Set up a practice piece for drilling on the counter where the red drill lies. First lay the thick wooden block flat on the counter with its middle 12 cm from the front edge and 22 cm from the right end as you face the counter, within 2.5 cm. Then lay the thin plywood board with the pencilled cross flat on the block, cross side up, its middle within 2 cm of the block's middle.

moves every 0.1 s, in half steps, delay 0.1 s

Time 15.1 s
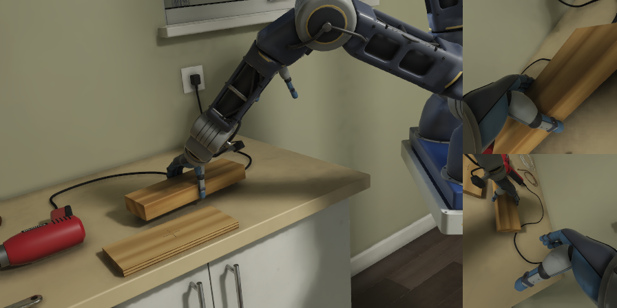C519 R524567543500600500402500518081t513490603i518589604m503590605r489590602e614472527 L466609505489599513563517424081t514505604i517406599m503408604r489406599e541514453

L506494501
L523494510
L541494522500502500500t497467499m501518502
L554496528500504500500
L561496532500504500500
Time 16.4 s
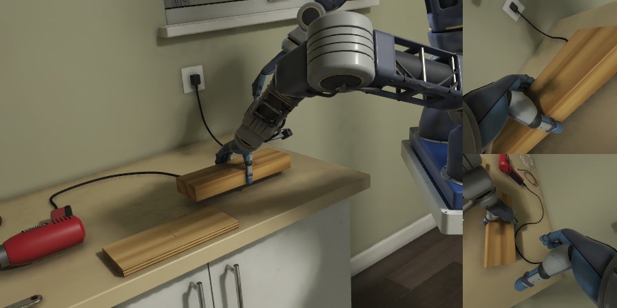C519 R524567542500600500402500518081t513490603i518589604m503590605r489590602e614472527 L497609519490599514557517420081t512505604i518405599m504408604r490406599e541528424

L575498477502506500500e517520454
L568508472
L558518474
L538522481t499468499i500514504m501519501r500507502
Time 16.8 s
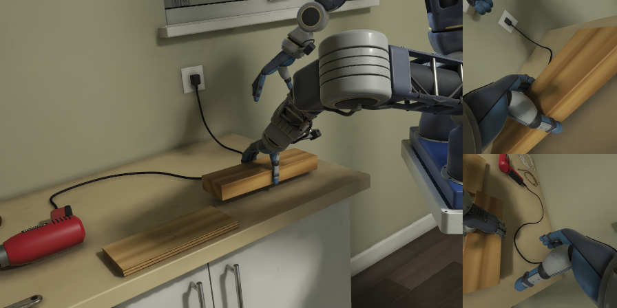C519 R524567543500600500402500518081t513490603i518589604m503590605r489590602e614471527 L513610516490598515554518418081t512505604i518405599m504408604r490406599e544534414

L518526491t499474501i500511504m500516502r500506502
L509516498t499490501i500504501m500506501r500502501
Lt499501500i500499500m500499500r500499499
Lt499503500i500497498m500497498r500497498
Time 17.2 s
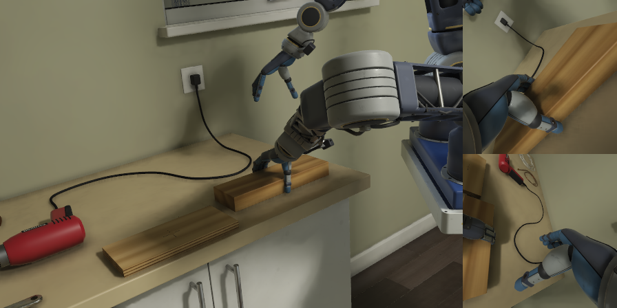C519 R524567543500600500402500518081t513490603i518589604m503590605r489590602e614471527 L518614513490598515554518418081t512505604i518405599m503407604r490406599e544539410

L502502500500500500500t500504499i500496497m500496497r500496497
Lt501513495i500490493m500491493r501493495
Lt501516491i500488491r500490493
Lt504516490i500491495m500497498r500495497
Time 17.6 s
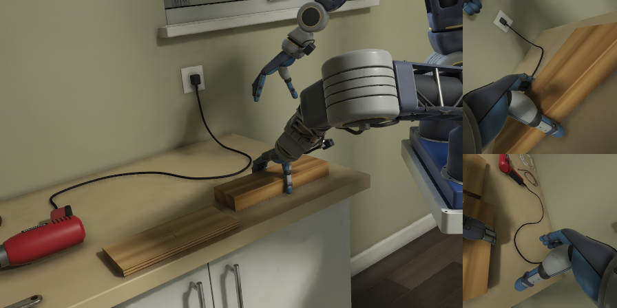C519 R524567543500600500402500518081t513490603i518589604m503590605r489590602e614471527 L519615513491598515554517418081t511512602i518399595m503402601r490401596e544539410

Lt500505496i500499500m500501501r500502502
Lt500498501i500505505
Li500508507
Li500508506
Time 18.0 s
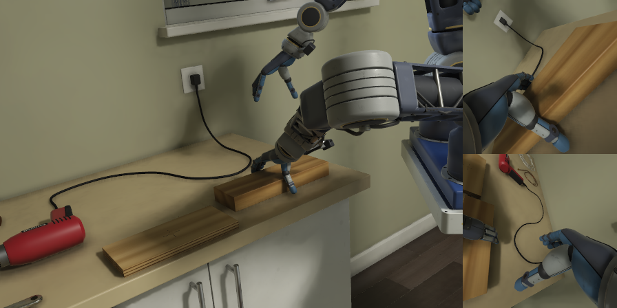C519 R524567543500600500402500518081t513490603i518589604m503590605r489590602e614471527 L518615513490598515554518418081t513524595i518393592m503399599r490398595e544540410

hold
Rt500504501i500496501m500495500r500495500 L502494498i500505504m500503502r500503502
Rt500512501i500488501m500488500r500488500 L502476498t500498501i500501501e506480499
Rt500511501i500488501m500488500r500488500 L500452498500498500500t500497502i500502501m500501500r500506504e514454503
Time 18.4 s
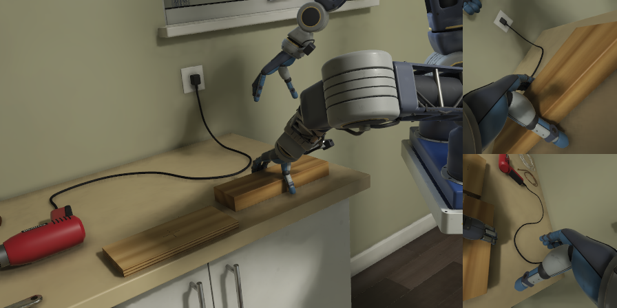C519 R524567543500600500402500518081t513490604i518588605m503589605r489589602e614471527 L518615513490598515554518418081t513521598i518400598m503400599r490400596e544539410

Rt500505500i500496500m500495500r500496500 L491434492498490498500t500489504i500509503m500505501r499501501e523430506
Rt500504500i500497500m500496500r500497500 L482426485499480496500t500481506i500513505m500507502e531420508
Rt500509500i500496500r500498500 L469436472499472494500t500500499i500501500m500499500e534428504
Rt500502500i500498500 L454452461499468492500t500499500i500501500m500499500r500499499e530444501
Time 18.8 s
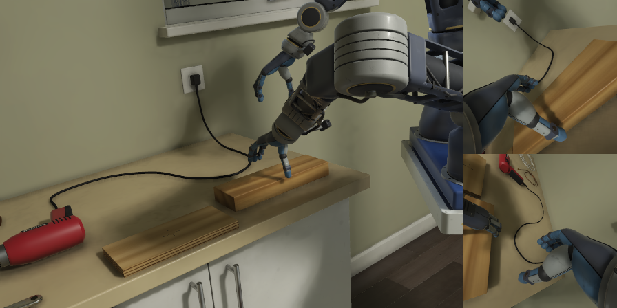C519 R524567543500600500402500518065t513501605i518578606m503578605r489579602e614472527 L516602511491599513561516422081t513512602i518408601m503406601r489403598e549526411

Rt500513500i500494500m500496500 L445472453498466491500t500511496i500493497m500496499e522464500
R500500498t500497500i500501500m500499500 L442488449498464491500e514480501
R493506482506490501500 L440496448498464491500t500506498e506490501
R484512463512480502500m500502500 L438498448498464491500e502494502
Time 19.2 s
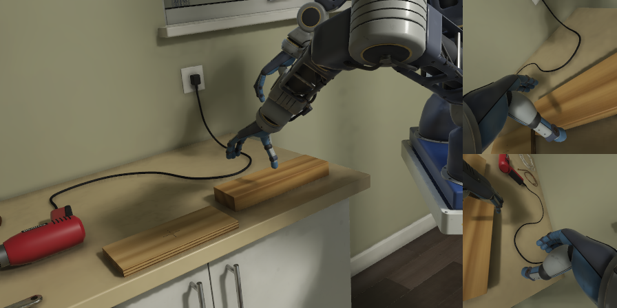C519 R524567542500600500402500518051t513510605i518573606m503574605r490577602e614472527 L504595501495599510580510441081t513517600i518404600m503403601r489402597e554517411

R479518449513474504500m500501500 L441502446499464492500e497498504
R474520444513472506500 L440502448499464492500e495500505
R472522440511470508500 L440500448498464491500e492504509
R473522438511468508500 L440500448498464491500e490506510
